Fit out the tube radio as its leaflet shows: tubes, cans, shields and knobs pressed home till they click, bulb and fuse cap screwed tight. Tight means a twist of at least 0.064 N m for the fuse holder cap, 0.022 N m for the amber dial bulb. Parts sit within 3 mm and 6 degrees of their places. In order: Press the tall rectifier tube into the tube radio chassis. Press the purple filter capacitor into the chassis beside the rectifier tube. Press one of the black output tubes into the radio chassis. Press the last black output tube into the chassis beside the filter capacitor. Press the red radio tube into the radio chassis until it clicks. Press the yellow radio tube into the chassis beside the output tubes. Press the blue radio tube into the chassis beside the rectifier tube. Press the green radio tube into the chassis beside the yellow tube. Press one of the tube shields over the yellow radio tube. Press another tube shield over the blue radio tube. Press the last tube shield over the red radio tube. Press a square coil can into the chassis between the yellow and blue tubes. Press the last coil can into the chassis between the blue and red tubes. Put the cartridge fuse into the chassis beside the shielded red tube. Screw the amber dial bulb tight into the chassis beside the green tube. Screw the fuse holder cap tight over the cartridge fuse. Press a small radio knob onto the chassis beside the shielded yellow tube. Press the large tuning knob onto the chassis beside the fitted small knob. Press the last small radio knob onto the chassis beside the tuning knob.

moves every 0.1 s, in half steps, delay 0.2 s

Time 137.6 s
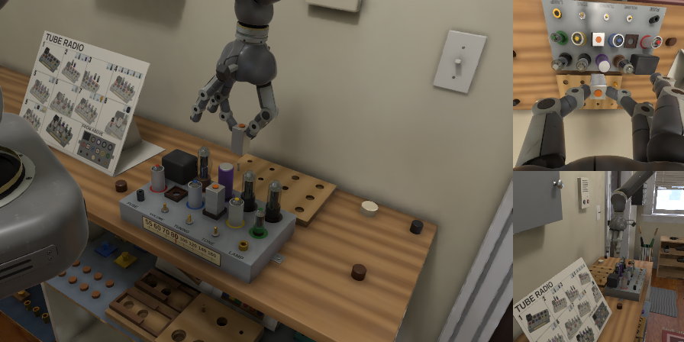C531 R495592447496600503415495552023t500475675i530596676m500521677r470598675e475460374

R408534482
R414552496
R426564508500498500500
R444570510
R463570507
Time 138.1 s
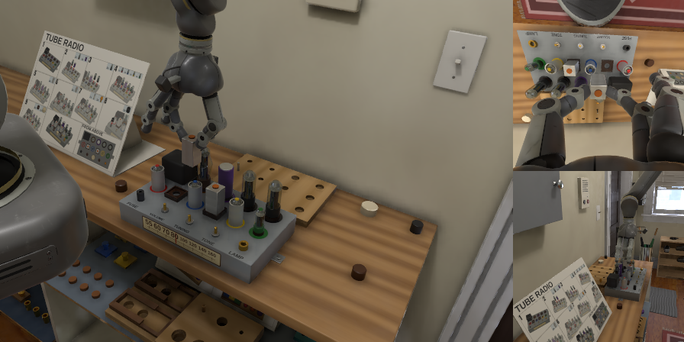C531 R469604444496600502415495552023t500475675i530595676m500521677r470595676e468459379

R483558504
R493542502
R498522499
hold
R502502501
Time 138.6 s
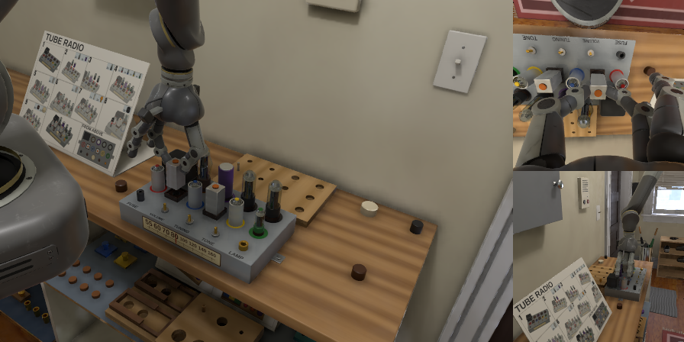C531 R466616445495600502415495552023t500475675i530595676m500521677r470595676e469465389

R502502501
hold
hold
R498508499501498498500
R498512501501496498500
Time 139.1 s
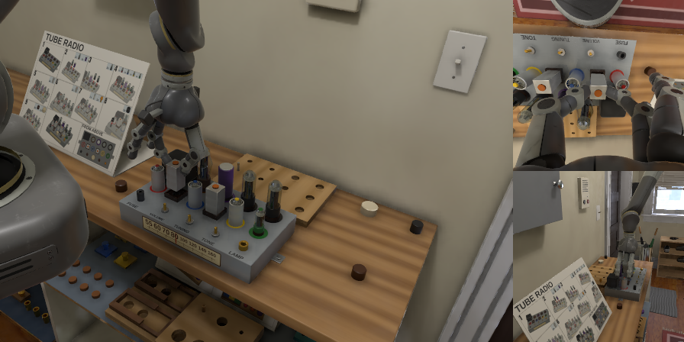C531 R466616445495600503415495552023t500475675i530595676m500521677r470595676e469466389

R499512502
R499508502
R500508500
R500510500
R500512500
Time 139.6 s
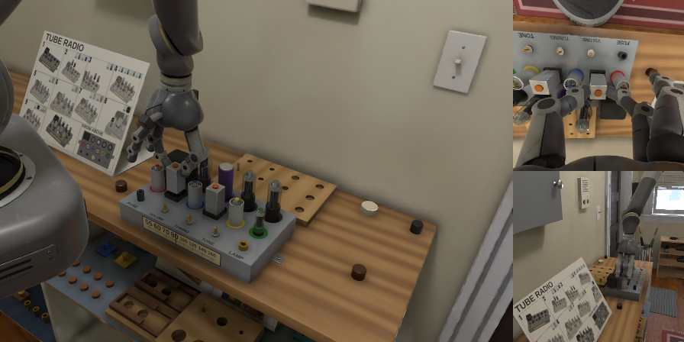C531 R466618445496600503414495550023t500475675i530595676m500521677r470595676e469467391

R500514500
R500510500
hold
hold
R500510500
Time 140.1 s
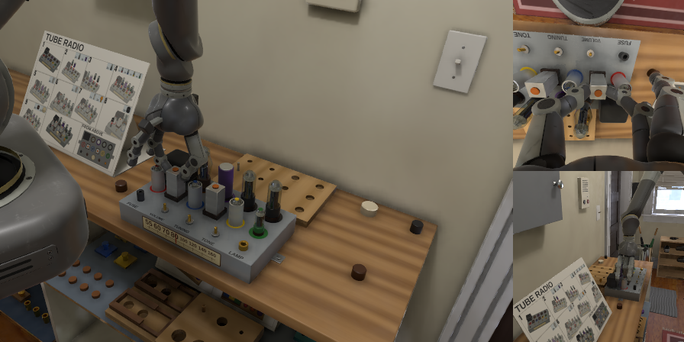C531 R466620445496600503414495550023t500475675i530595676m500521677r470595676e469468392

R500516500
R501520498
R501524498500500500500
hold
hold
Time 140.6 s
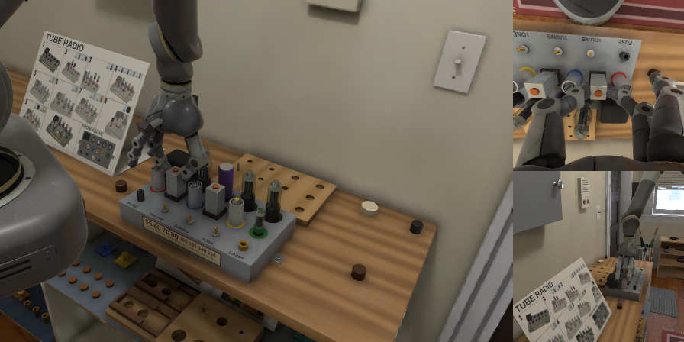C531 R466621445497600503414495550023t500476675i530595676m500522677r470595676e469468393

R498514499
R498506499
R500500500
R500496500
R500496500
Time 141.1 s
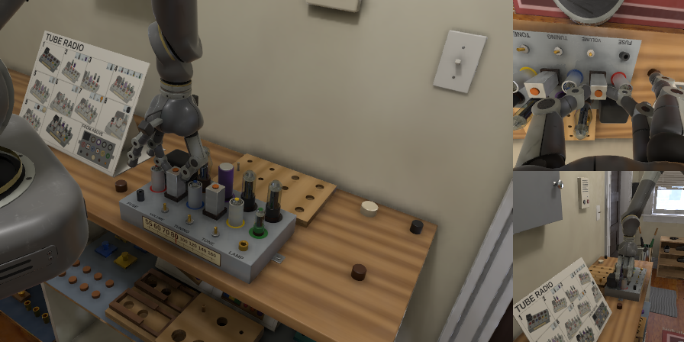C531 R466621445496600503414495550023t500475675i530595676m500522677r470595676e469468393

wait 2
R500500500t500512496m500481493
R500502500t500501500m500499500
Rt500498500m500501500
Rt500497500m500503500
hold
R500500500
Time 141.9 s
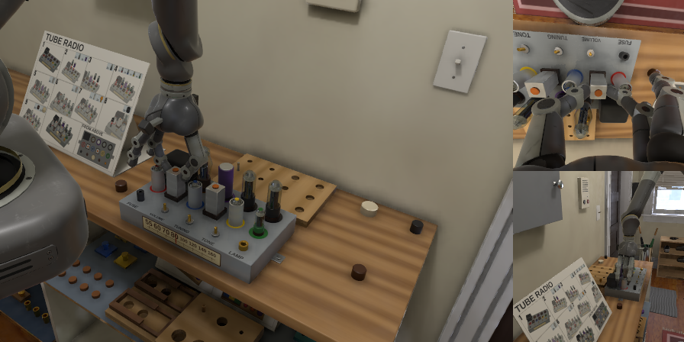C531 R466620445496600503414495550028t500473676i530595676m500524678r470595676e469468392

R501488498
R500472500i500510495m500502500r500510495
R507456506t500499500i500517491r500517491
R516446517500502500500i500523486r500517490
R535444534i500519487m500501500r500516489
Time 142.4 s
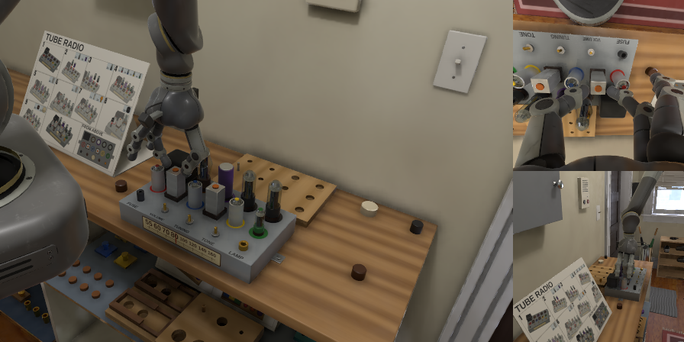C531 R466614446497600503414495550032t500472675i530603673m500526678r470603673e468465388

R547450551499504502500i500511492r500514489
R556470564i500507494r500511491
R559492573498504499500i500504496r500507494
R557516575498506499500r500504497
R553536576500506500500i500502498
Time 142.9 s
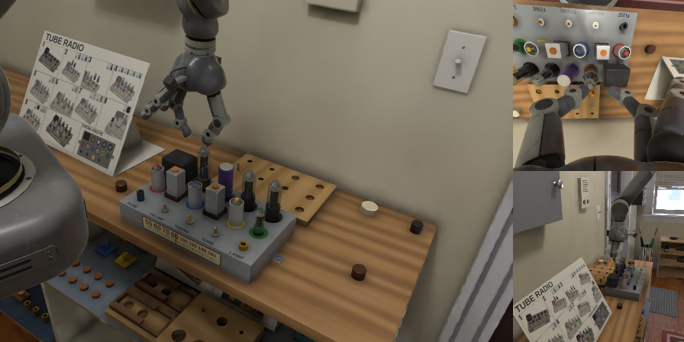C531 R479603460496600503415495553033t500471675i530622659m500527678r470622658e473467388

R552550571502504501500
R550556569502504499500
R544560567502504499500
R539564564502504501500
R536568553502504499500
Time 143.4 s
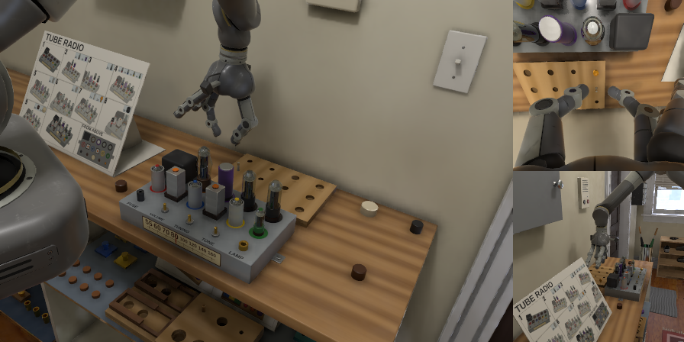C531 R493615480495600502418495557033t500471675i530625657m500527678r470624657e481486403

R527566540
R515554522502502499500
R506538508
R499522502
hold
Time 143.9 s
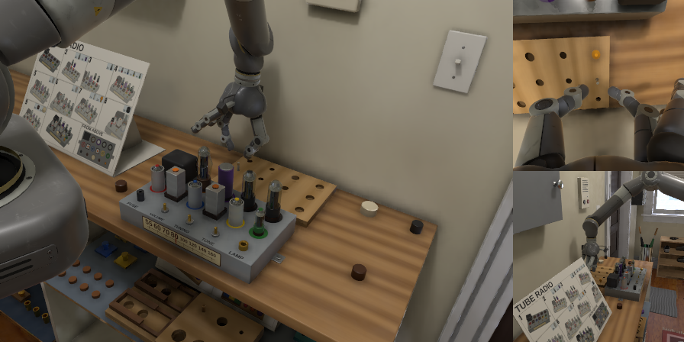C531 R499630489495600502419495559033t500471675i530625657m500527678r470624657e484503411

R498504499
hold
hold
hold
hold
R500516500t500504500m500495500
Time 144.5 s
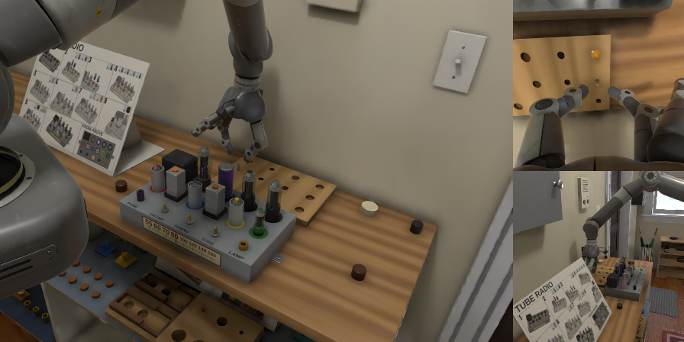C531 R499631489496600503419495559033t500471675i530625657m500527678r470624657e484503411

R501532502
R501538502
R500534500t500504500m500495500
R501520498t500504500
Rt500504500
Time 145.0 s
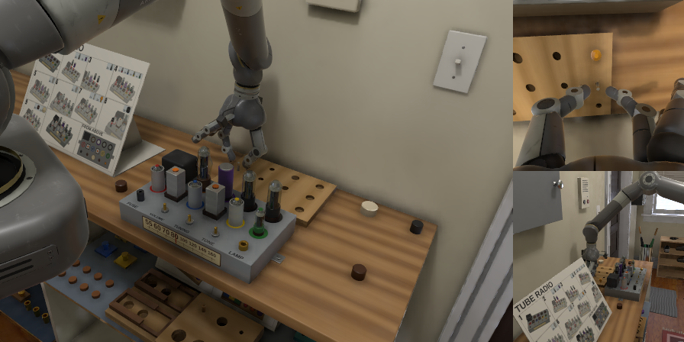C531 R499638490496600503419495559024t500475675i530625657m500522678r470624657e484508413

Rt500505499i500498501m500492498r500498501
R500502500t500502500i500501500m500499500r500501500
Rt500503499i500497502m500494498r500498502
Rt500503501i500502499m500497501r500502499
Rm500497501
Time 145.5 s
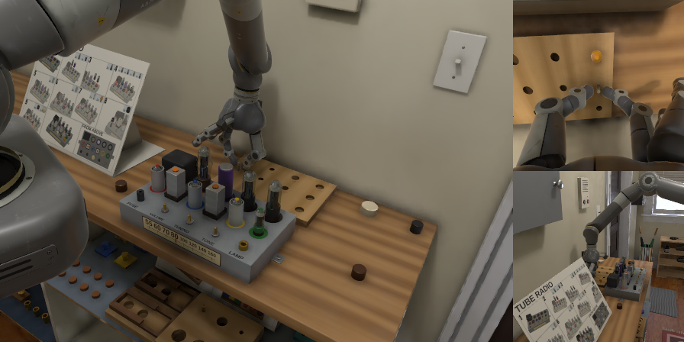C531 R499639490496600503419495559014t500479675i530624657m500516677r470624657e484509413

Rt500503501m500498501
Rt500504500m500496500
Rt500505500m500495500
Rt500505500
Rt500501500m500499500
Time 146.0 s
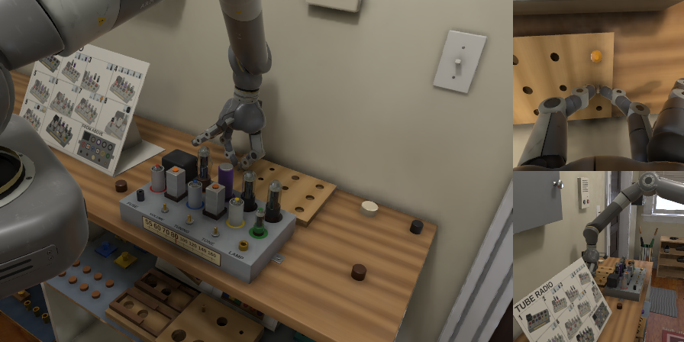C531 R499639490496600503419495559004t500484676i530625657m500511678r470625657e484509413

Rt500503498i500498501m500495497r500498501
Rt500505497i500495505m500490495r500495505
R500500500t500507497i500491508m500488495r500492507
R498486499i500491507r500492506
R497468497i500492506r500492506
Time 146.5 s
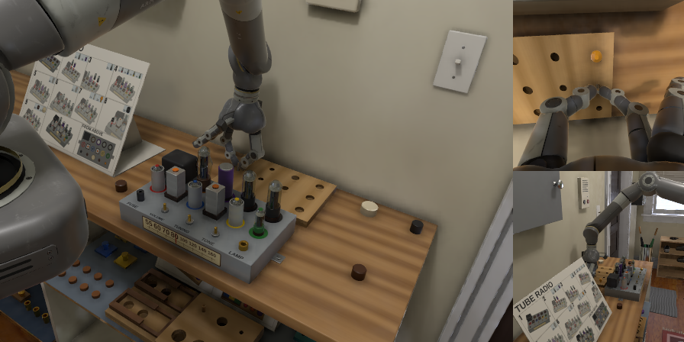C531 R499639490496600503419495559002t500485675i530619662m500510677r470621660e484508413

R483450487i500492506r500492506
R467440475i500492505r500492505
R451434465r500492505
R441436458i500497502r500492505
R435438454i500496502r500492505
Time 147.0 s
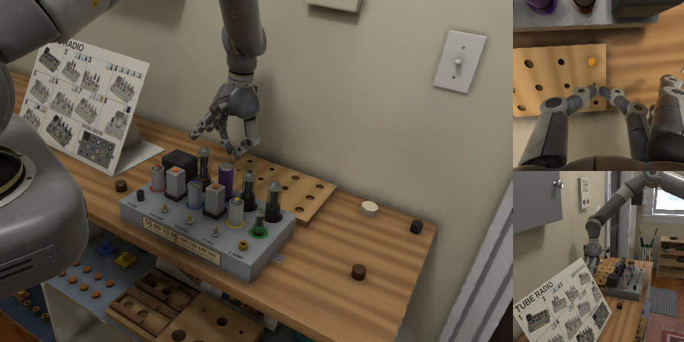C531 R491622484496600504419494559002t500485675i530606671m500510678r470607670e481493408

R433442449498498501500i500495503r500492504
R430448445i500497502r500495503
R428454442i500497502r500497501
R430466436i500498501r500497501
R429480432i500500499r500498501
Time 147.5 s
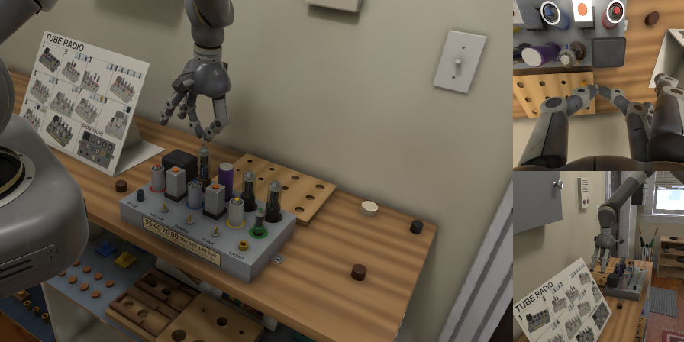C531 R474608470496600504419494558002t500485675i530603673m500510678r470599675e471473397

R431496424i500501499r500497501
R436508421i500499500
R440520422i500495502
R442534427
R452548440
